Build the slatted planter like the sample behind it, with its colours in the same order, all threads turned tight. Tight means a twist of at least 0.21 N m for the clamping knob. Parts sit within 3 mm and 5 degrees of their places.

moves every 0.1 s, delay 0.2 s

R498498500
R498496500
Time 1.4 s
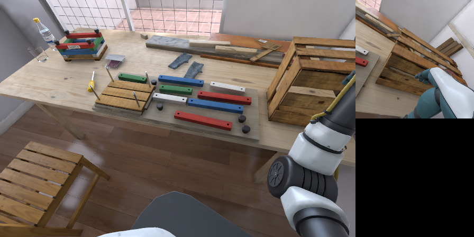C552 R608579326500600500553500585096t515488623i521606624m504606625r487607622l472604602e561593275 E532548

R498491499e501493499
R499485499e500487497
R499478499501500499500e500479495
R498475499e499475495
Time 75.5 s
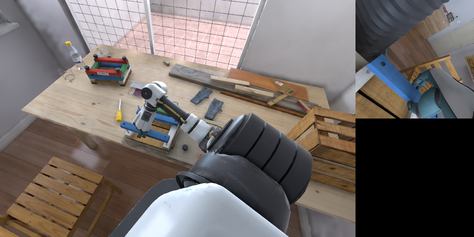C553 R461662351472595514467504406026t514527624i522568625m506568625r490543556l478542551e533622313 E449554

hold
hold
hold
R500497499
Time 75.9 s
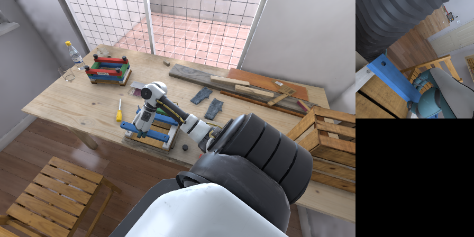C553 R461662351472595514467504406026t514527624i522568625m506568625r490543556l478542551e533622313 E449554

R500496499
R500496499
hold
hold
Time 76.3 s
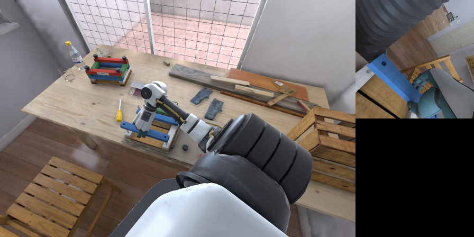C553 R461662351472595514467504406026t514527624i522568625m506568625r490543556l478542551e534622313 E449554

hold
R498498499499500500500
R496498500498500500500
R494498501498500501500
R493498502497500501500
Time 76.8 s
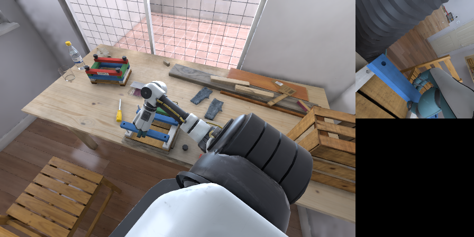C553 R460662351472595513467503406026t514527624i522568625m506568625r490543556l478542551e533622313 E449554

R500498499501500500500
hold
R500499498
hold
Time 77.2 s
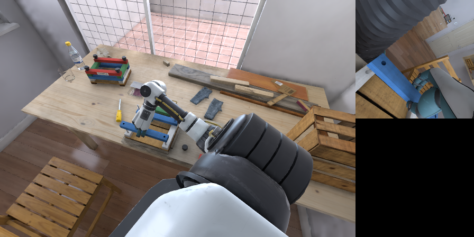C553 R460661351472595513468503405026t515527624i522568625m506568625r490543556l478542551e532621313 E449554

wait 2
R499499499
R499500499501501500500
hold
R498500500
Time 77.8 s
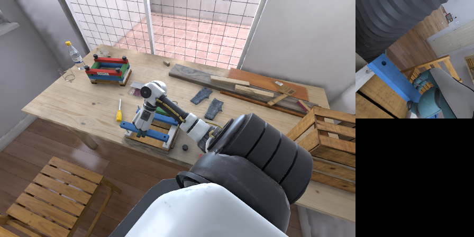C553 R460662351472595513467503406026t515527624i522568625m506568625r490543556l478542551e533622313 E449554

hold
R498499500
R497500500
hold
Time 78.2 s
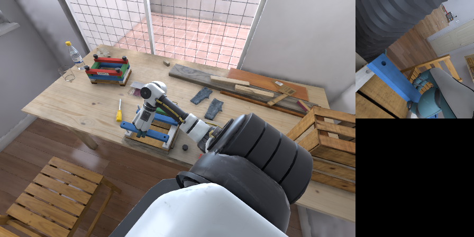C553 R460662352472595514467504406026t515527624i523568625m506568625r490543556l478542551e532622313 E449554

R498501500
hold
R498500500
hold
hold
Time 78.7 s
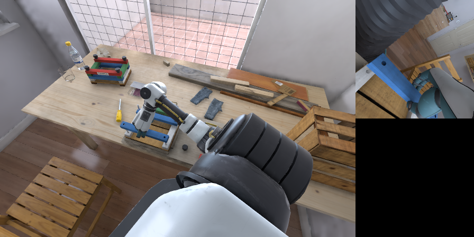C553 R460662352472595514467504406026t515527624i523568625m506568625r490543556l478542551e532622313 E449554

R494506501498499502500
R491515503496499502500
R491526503496499502500
R491532502
R492530501t501536484
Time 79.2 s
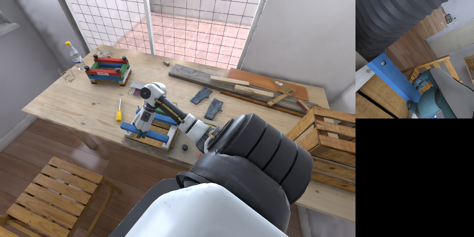C553 R459666352471595510468500405025t516527624i523568625m506568625r490543556l478542551e528622313 E449554

R492522501
R493511501
hold
Rt499536485i499480493
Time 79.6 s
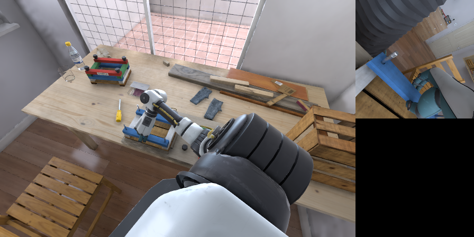C553 R459676352471595509469499405025t517527624i523568625m506568625r490543556l478542551e526623311 E449554

hold
hold
R493501501t498519494i498490497m500491497
Rt499500500i499500500m500499500
Rt499498500i499502500m500502500
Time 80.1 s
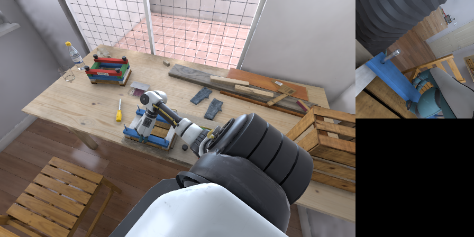C553 R459676352471595509468499405026t517527624i525568625m506568625r490543556l478542551e526623311 E449554

R495498501t500497500i499504500m500504500
R498489500t500490500i499511500m500510500r500499502l500499501
R502479500t499488499m500510500r500497503l501498505
R511471501502501499500t498492500i500505500m500505500r500498506l500499504
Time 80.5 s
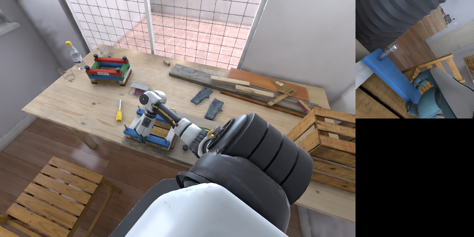C553 R458676352470595509468499405037t517522624i524574625m506573625r490542556l478541551e526623311 E449554

R521469503505501497500t499498500r500499504l501498504
R533472505507501495500t499501500l501499504
R543476508509501494500r500500502l501500504
R550482510508501494500r500500502
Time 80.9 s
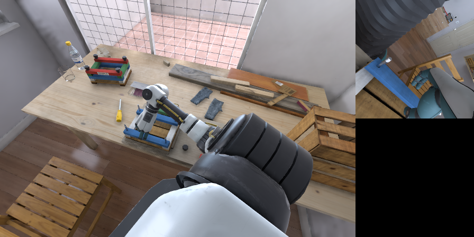C553 R465665354473595515467505406049t516514624i524579625m506578625r490540562l479539556e536621314 E449554

R552487511506500495500r500500502l500500502
R552494512503500497500r500500502
R553500512501499499500r500500502
R552507512498499501500
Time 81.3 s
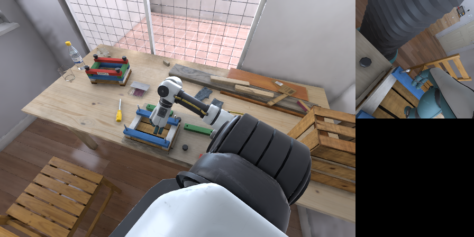C553 R485660359480595524467516407049t515515624i524579625m506578625r490540564l479539559e560607321 E449554

R552512513496498502500
R552514514495498503500
R551515513494498504500
R551516513494498504500
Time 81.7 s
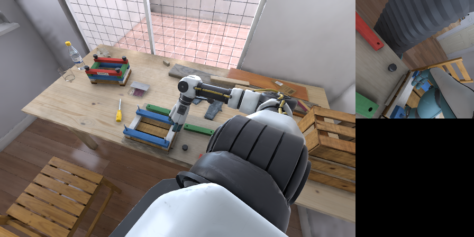C553 R506664364477595519469511406049t515515624i524579625m506578625r490540565l479539560e574587327 E449554

R551516513494498503500
R546517511495498503500
R537518508496498503500
R522519503
